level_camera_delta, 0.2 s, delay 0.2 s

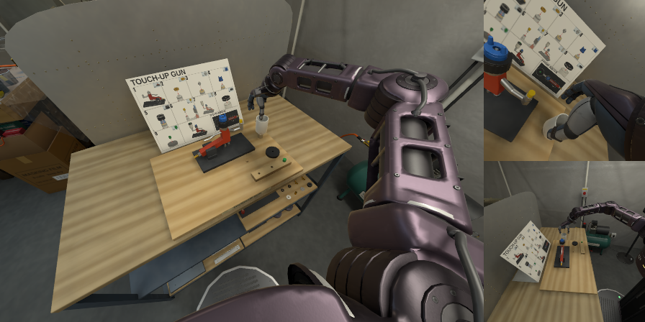R 54 356 540, -2 100 -1, -47 0 88, 58, tips 13 5 105, 20 76 106, 6 74 105, -8 34 55, -18 33 50. Base. Camera 1379, 0 77 64, 100 0 0

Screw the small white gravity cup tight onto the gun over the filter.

R530515529502484498502t500498500i500500500m500501500r500500500l500501499 B500500500
